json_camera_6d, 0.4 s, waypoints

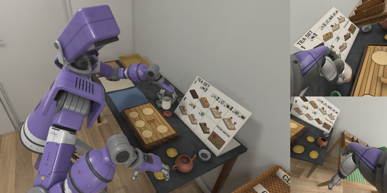R 15 296 714, -3 81 58, 98 -10 19, 96, tips 15 -12 123, 21 106 124, 4 106 125, -13 107 122. L 140 26 1226, -3 81 59, -98 -13 13, 53, tips 15 -13 124, 24 -81 125, 7 -81 125, -10 -43 56. Base. Camera 1636, 3 -81 -59
{"right": {"position": [0.015, 0.296, 0.714], "rotation": [-0.213, -0.578, 0.788, 0.976, -0.098, 0.193], "gripper": 0.096, "thumb": [0.015, -0.012, 0.123], "index": [0.021, 0.106, 0.124], "middle": [0.004, 0.106, 0.125], "ring": [-0.013, 0.107, 0.122]}, "left": {"position": [0.140, 0.026, 1.226], "rotation": [-0.184, 0.573, -0.799, -0.982, -0.134, 0.130], "gripper": 0.053, "thumb": [0.015, -0.013, 0.124], "index": [0.024, -0.081, 0.125], "middle": [0.007, -0.081, 0.125], "ring": [-0.010, -0.043, 0.056]}, "base": [0.000, 0.000, 0.000]}

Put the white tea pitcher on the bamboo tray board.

{"right": {"position": [0.015, 0.296, 0.714], "rotation": [-0.213, -0.578, 0.788, 0.976, -0.098, 0.192], "gripper": 0.096, "thumb": [0.015, -0.012, 0.123], "index": [0.021, 0.106, 0.124], "middle": [0.004, 0.106, 0.125], "ring": [-0.013, 0.107, 0.122]}, "left": {"position": [0.130, 0.066, 1.170], "rotation": [-0.278, 0.552, -0.786, -0.960, -0.188, 0.207], "gripper": 0.038, "thumb": [0.016, -0.031, 0.121], "index": [0.023, -0.072, 0.124], "middle": [0.007, -0.071, 0.123], "ring": [-0.010, -0.042, 0.056]}, "base": [0.000, 0.000, 0.000]}
